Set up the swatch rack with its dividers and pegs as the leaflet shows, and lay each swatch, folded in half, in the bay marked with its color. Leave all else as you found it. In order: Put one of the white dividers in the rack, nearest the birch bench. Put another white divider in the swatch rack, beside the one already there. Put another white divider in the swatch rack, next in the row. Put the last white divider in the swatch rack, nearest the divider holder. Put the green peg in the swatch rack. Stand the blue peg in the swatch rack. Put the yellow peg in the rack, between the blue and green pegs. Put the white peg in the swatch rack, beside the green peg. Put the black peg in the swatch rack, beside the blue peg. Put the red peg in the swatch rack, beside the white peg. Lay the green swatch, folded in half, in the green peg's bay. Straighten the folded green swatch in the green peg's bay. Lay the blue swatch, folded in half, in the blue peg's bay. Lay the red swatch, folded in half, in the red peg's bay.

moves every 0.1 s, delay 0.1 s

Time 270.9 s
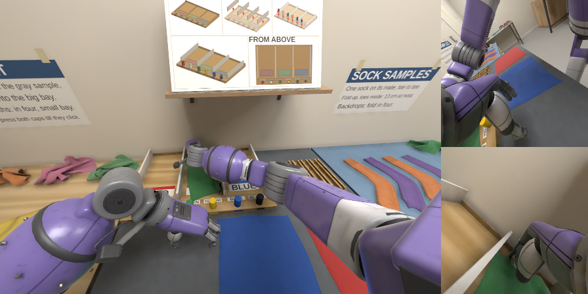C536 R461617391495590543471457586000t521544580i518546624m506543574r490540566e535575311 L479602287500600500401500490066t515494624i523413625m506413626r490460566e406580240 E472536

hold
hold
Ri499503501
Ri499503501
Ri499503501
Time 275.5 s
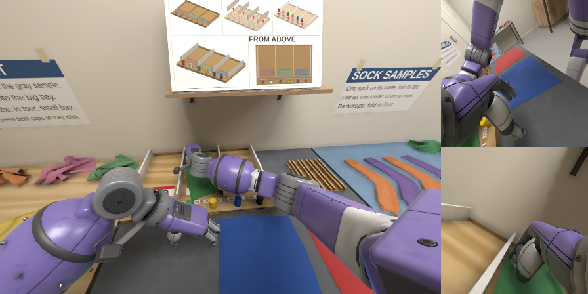C536 R458617382474587542482453586000t521544580i517548625m506543574r490540566e543581307 L479602287501600500401501490066t515494624i523413625m506413626r490460566e406580240 E472536

R505501504
R505501504
R505502504
R504502504
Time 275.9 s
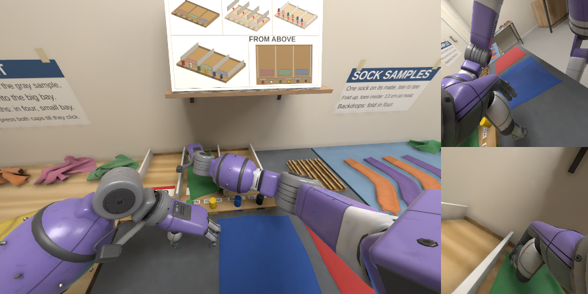C536 R460617384474587542482453587000t521544580i517547624m506543574r490540566e544580307 L479602287501600500401501490066t515494624i523413625m506413626r490460566e406580240 E472536

R505501504
R505501504i500502501
R505502504
R504501503
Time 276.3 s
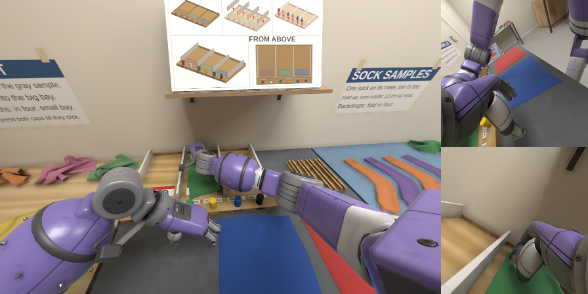C536 R462617385474587542482453587000t521544580i517547624m506543574r490540566e545580307 L479602287501600500401500490066t515494624i523413625m506413626r490460566e406580240 E472536

R503501502
Ri499501500
R500501500
hold
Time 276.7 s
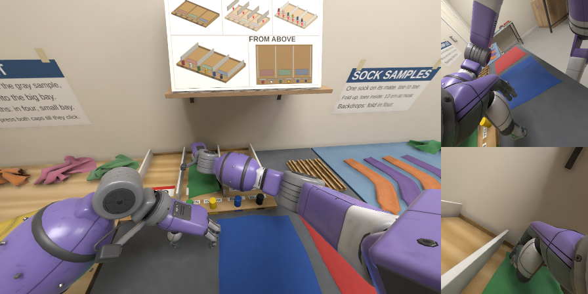C536 R463617386474587542482453587000t521544580i517548625m506543574r490540566e546580307 L479602287501600500401500490066t515494624i523413625m506413626r490460566e406580240 E472536

Ri500499500
hold
R500498500i500499500
R501490499
R501480497500500499500
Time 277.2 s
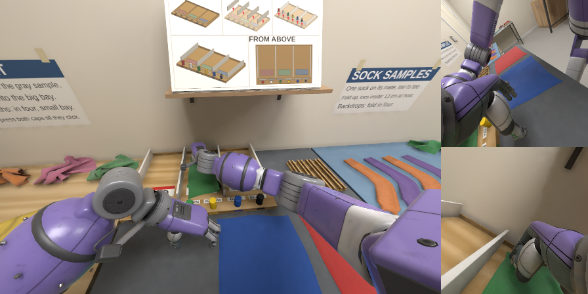C536 R463617386474587542482453587000t521544580i517548625m506543574r490540566e546580307 L479602287501600500401500490066t515494624i523413625m506413626r490460566e406580240 E472536

R503476492500500497500
R505477487500500495500
R506478485501499495500
R506480487501499495500
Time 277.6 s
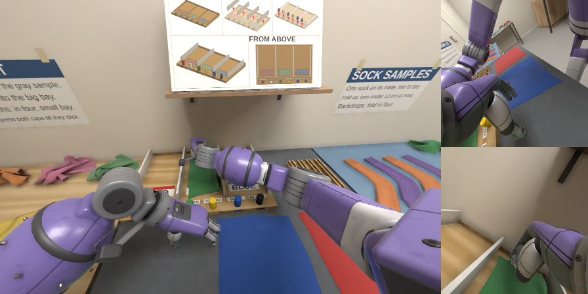C536 R464608383477588542480454587000t521544580i517548625m506543574r490540566e549577309 L479602287501600500401501490066t515494624i523413625m506413626r490460566e406580240 E472536

R503488492500500497500
hold
hold
hold
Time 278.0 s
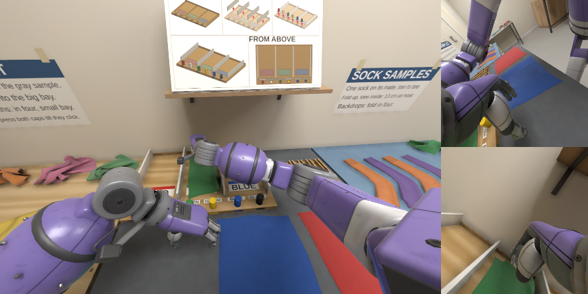C536 R466603379481589542477454586000t521544580i517548625m506543574r490540566e552575310 L479602287501600500401501490066t515494624i523413625m506413626r490460566e406580240 E472536

R500500500
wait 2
R498503502
R495507505e494499502
R492511508500500501500
R491513511500501502500
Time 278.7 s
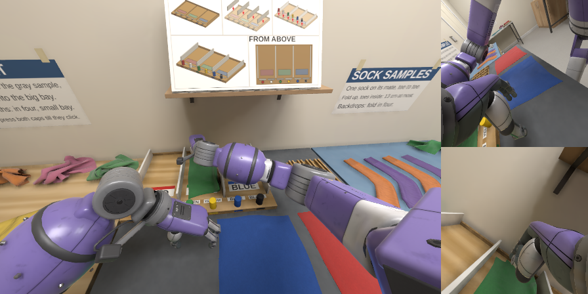C536 R465604380481589542477454586000t521544580i517548625m506543574r490540566e550575310 L479602287500600500401500490066t515494624i523413625m506413626r490460566e406580240 E472536

R491514511
R491515510500500501500
R492516508
R494517506500500501500
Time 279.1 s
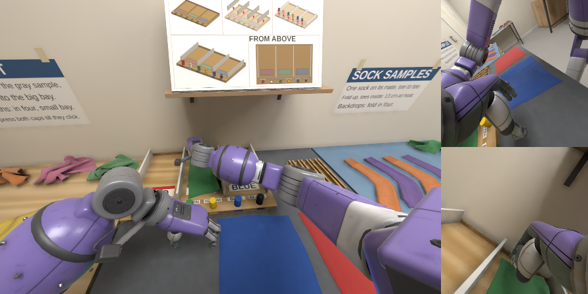C535 R467608386480588542479454586000t521544580i517548625m506543574r490540566e550575311 L485600289500600500401500490066t515494624i523413625m506413626r490460566e412578241 E472536

R496515504
R498511502
hold
R500502500
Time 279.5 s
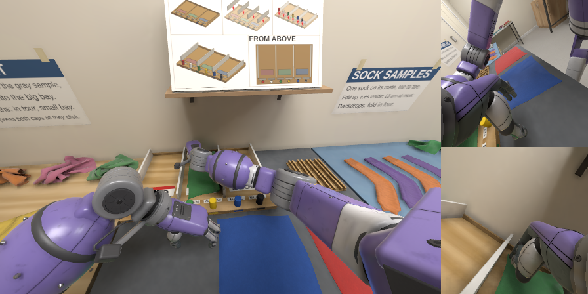C535 R465614388479588542479454586000t521544580i517548625m506543574r490540566e547577310 L485600289500600500401500490066t515494624i523413625m506413626r490460566e412578241 E472536

hold
hold
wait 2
R500501500
hold
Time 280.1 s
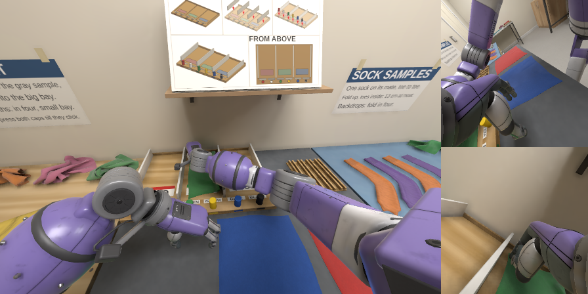C535 R465615388479588542479454586000t521544580i517548625m506543574r490540566e546577310 L485600289501600500401500490066t515494624i523413625m506413626r490460566e412578241 E472536

R500501500
R502501501
R504502502
R505502503
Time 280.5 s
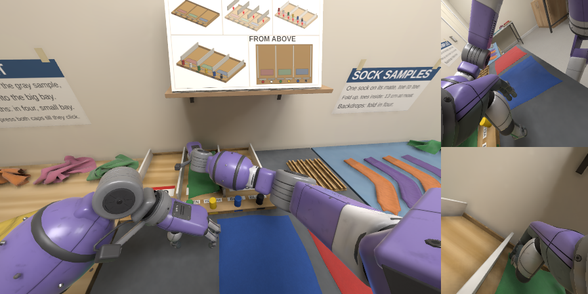C535 R465615388479588542479454586000t521544580i517548625m506543574r490540566e547577309 L485600289501600500401501490066t515494624i523413625m506413626r490460566e412578241 E472536

R505502503
R506502503
R506501503
R505501503
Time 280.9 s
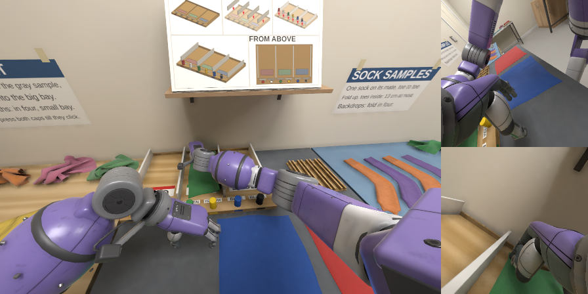C536 R462617388479588542479454586000t521544580i517548625m506543574r490540566e542579308 L479602287501600500401501490066t515494624i523413625m506413626r490460566e406580240 E472536

R505502503
R505502503
R505501503
R505501503
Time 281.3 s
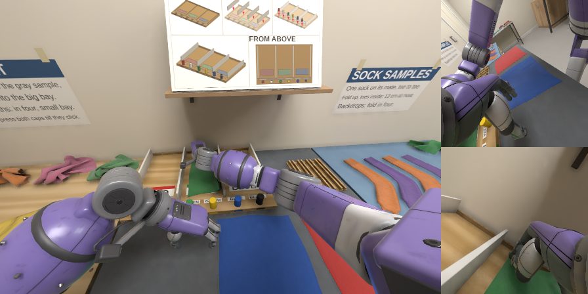C536 R464617389479588542479454586000t521544580i517548625m506543574r490540566e543579308 L479602287501600500401501490066t515494624i523413625m506413626r490460566e406580240 E472536

R505501503
R505501503
R505501503
hold
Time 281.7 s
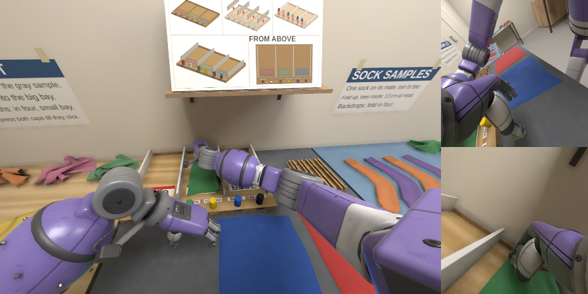C536 R466617390479588542479454586000t521544580i517548625m506543574r490540566e545579308 L479602287501600500401501490066t515494624i523413625m506413626r490460566e406580240 E472536

R501501501
hold
hold
Ri500499500
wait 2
R499501500
R497501499
R495501498
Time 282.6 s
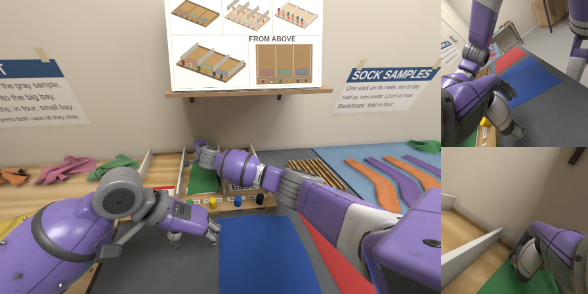C536 R466617391479588542479454586000t521544580i517548625m506543574r490540566e545578308 L479602287501600500401500490066t515494624i523413625m506413626r490460566e406580240 E472536

R493501498
R493501498
R494501498
R494501498
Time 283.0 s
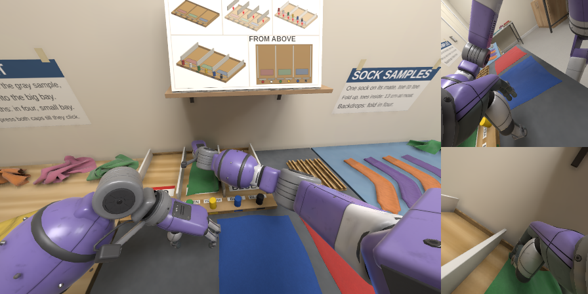C536 R464617390479588542479454586000t521544580i517548625m506543574r490540566e543579308 L479602287500600500401500490066t515494624i523413625m506413626r490460566e406580240 E472536

R493501498
R493501498
R494501498
R494501498
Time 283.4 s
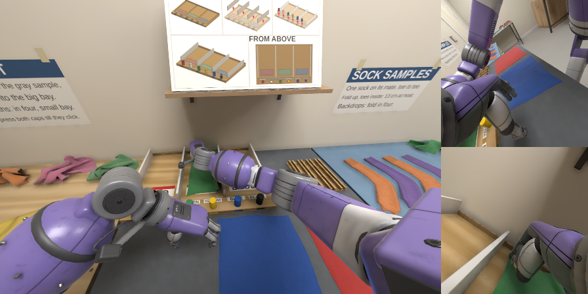C536 R462617389479588542479454586000t521544580i517548625m506543574r490540566e541579308 L479602287500600500401500490066t515494624i523413625m506413626r490460566e406580240 E472536

R493501498
R493501498
R494501498
R495501498
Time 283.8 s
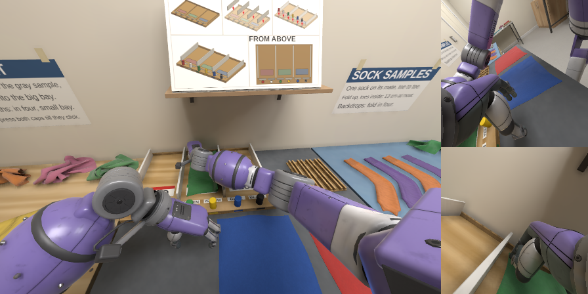C536 R459617388479588542479454586000t521544580i517548625m506543574r490540566e540579308 L479602287500600500401500490066t515494624i523413625m506413626r490460566e406580240 E472536

hold
hold
hold
R501488497
R503477493
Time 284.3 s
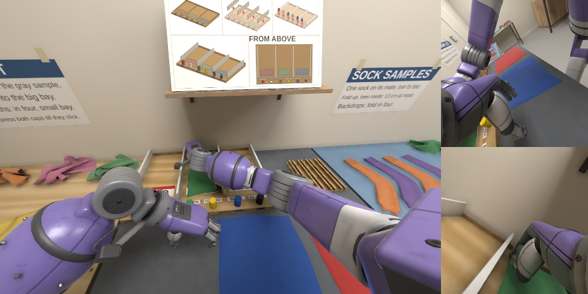C536 R458617388479588542479454586000t521544580i517548625m506543574r490540566e539579308 L479602287500600500401500490066t515494624i523413625m506413626r490460566e406580240 E472536

R507473489500500499500
R510475484500500498500
R511478482500500498500
R510479483i500501500
